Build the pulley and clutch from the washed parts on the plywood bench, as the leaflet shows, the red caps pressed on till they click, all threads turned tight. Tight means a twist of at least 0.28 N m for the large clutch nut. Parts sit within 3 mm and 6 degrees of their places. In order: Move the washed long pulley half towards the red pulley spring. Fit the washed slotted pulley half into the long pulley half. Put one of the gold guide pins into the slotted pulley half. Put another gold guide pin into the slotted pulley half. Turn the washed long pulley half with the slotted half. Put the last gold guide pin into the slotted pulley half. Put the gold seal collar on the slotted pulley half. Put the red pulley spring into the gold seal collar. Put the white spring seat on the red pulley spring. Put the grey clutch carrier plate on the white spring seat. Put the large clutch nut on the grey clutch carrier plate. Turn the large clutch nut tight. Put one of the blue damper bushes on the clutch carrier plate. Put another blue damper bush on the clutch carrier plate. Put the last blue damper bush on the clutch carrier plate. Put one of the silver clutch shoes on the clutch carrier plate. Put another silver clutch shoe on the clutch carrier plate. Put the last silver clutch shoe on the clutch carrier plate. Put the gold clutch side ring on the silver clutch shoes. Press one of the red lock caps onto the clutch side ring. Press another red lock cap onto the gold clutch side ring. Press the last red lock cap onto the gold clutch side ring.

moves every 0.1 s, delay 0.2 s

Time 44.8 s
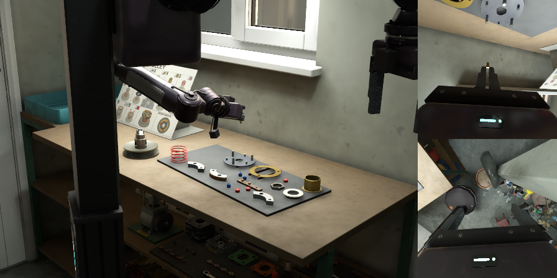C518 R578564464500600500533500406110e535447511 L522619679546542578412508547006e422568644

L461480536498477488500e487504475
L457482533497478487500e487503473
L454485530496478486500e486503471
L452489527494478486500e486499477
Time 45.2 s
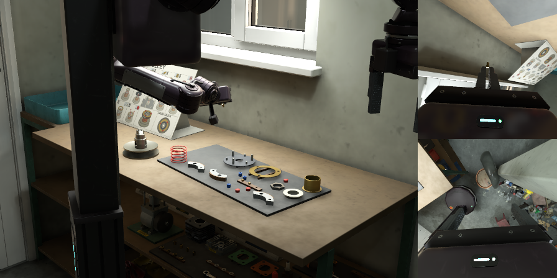C518 R578564465500600500533500406110e535447511 L505611695525539589405526515006e416568635

L450491524493479485500e486494486
L449494522493479484500e483490490
L448497520493479483500
L448501516491479482500
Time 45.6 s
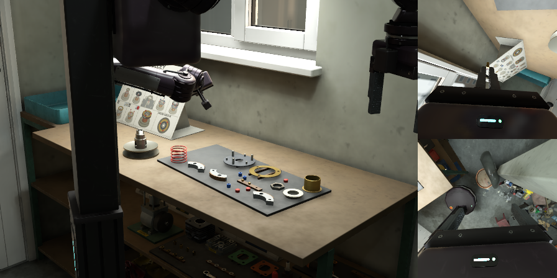C518 R578564464500600500533500406110e535447511 L484607707505545589414547481006e408565628

L448505512490480480500
L449508509490481479500
L450510506490481478500e492494451
L454513503489482478500e506505445
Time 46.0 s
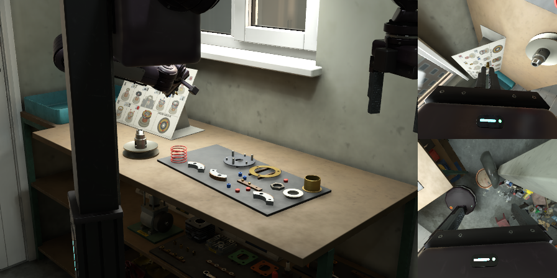C518 R578564465500600500533500406110e535447511 L462609713493558581441564450006e398558617

L459516500489484478500
L462519497489484476500e522514463
L463522495489484474500e523515477
L465525492488484473500e522515489
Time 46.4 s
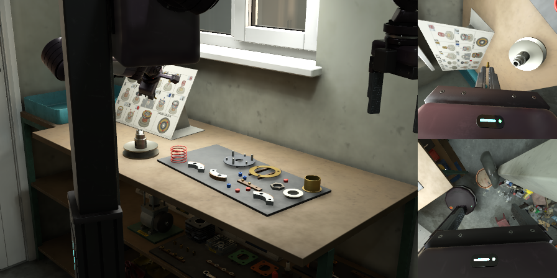C518 R578564464500600500533500406110e535447511 L443616714495572569481567429006e404562597

L470527490488485471500
L476527489488485471500
L481525488489486471500
L486523488490487471500
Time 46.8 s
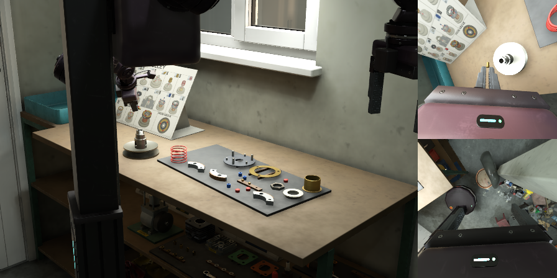C518 R578564465500600500533500406110e535447511 L430627710513581556525552419006e412568594

L491522488491487471500
L495524489491487472500
L497528490491488472500
L499528493493490477500
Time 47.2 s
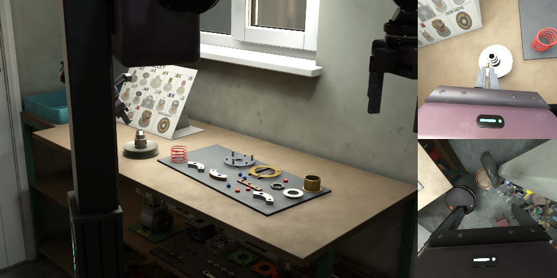C518 R578564465500600500533500406110e535447511 L425638705538578550559521422006e414570599

L501524498496494487500
L502518500499497494500
L501510500
L500505500
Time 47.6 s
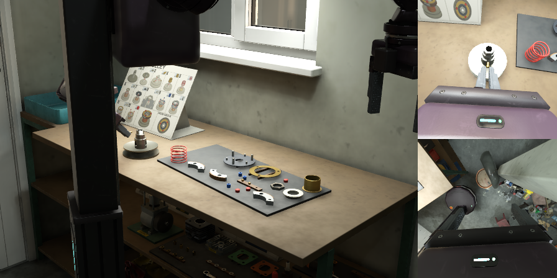C518 R578564465500600500533500406110e535447511 L426649703551570549569500428006e415572605

hold
hold
hold
L500510501499498500500
L502518502499497500500
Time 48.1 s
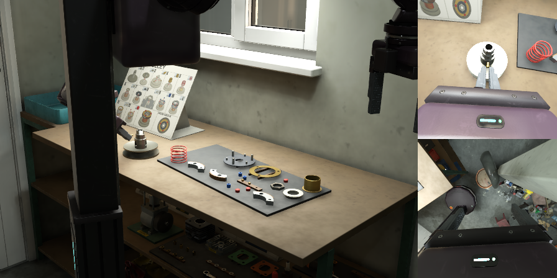C518 R578564465500600500533500406110e535447511 L426650704551570550569501428006e415572606

L504517503500497500500
L503511503
L503505504500499500500
L504501506
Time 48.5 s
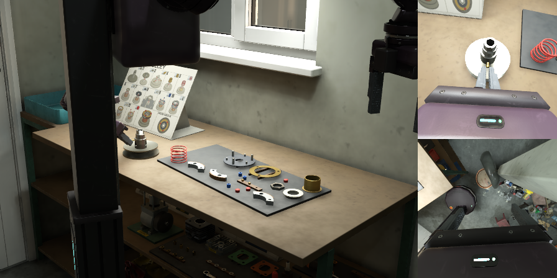C518 R578564465500600500533500406110e535447511 L428656705549571551572500431006e417573608

L504500504
L501499501e505502501
L500499500e504502500
L499500500
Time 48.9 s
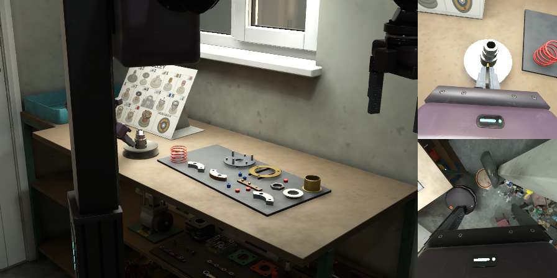C518 R578564465500600500533500406110e535447511 L429657707549571551572500431006e419574610

hold
L500500500
hold
hold
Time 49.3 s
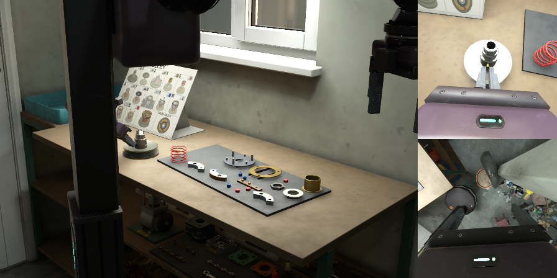C518 R578564465500600500533500406110e535447511 L429657707549571551573500431006e419574610

hold
L501499500
hold
L499499500
L498499500
L498499501
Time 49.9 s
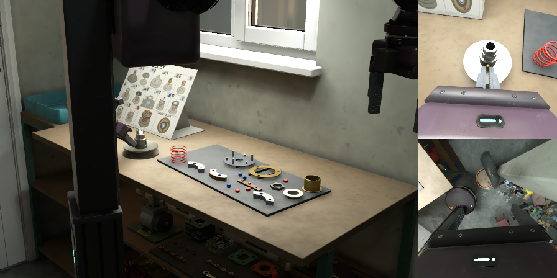C518 R578564465500600500533500406110e535447511 L430657707549571551573500431006e419574610

L499500500
hold
hold
L500500500
